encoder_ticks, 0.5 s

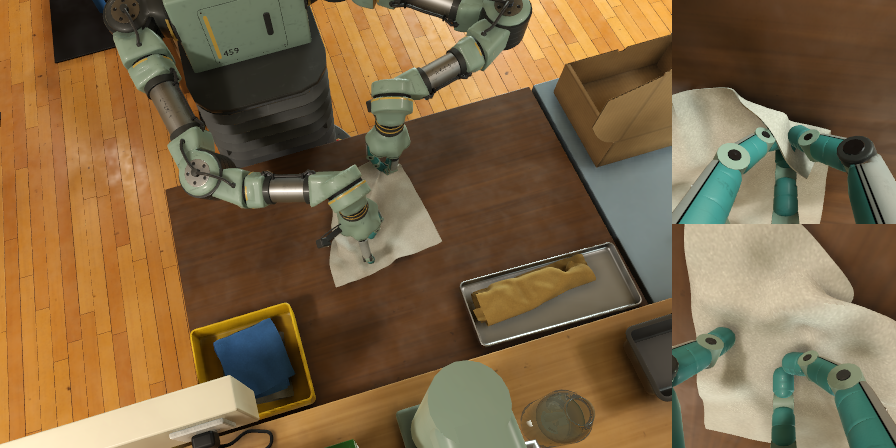R joints 74 -6 -72 66 105 -112 -67, 529 133 815, 2 15 -99, -99 16 0, 30, tips 0 -53 146, 6 3 146, -8 4 147. L joints 87 55 -94 131 114 -99 52, 383 222 836, 4 -7 -100, -58 81 -8, 0, tips 0 13 147, 5 -2 149, -5 -1 148. Torso joints 281. Base. Camera 1003 17 1953, -42 5 -91, 27 96 -7
2888,1975,1224,2795,3247,774,1288,30,0,-53,146,6,3,146,-8,4,147,3043,2673,981,3539,3343,923,2641,0,0,13,147,5,-2,149,-5,-1,148,281,0,0,2048

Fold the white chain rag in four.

2891,2004,1213,2829,3275,750,1309,30,0,-52,147,8,4,147,-7,4,147,3049,2634,974,3544,3339,925,2685,34,0,-11,133,-28,16,120,28,16,121,281,0,0,2048
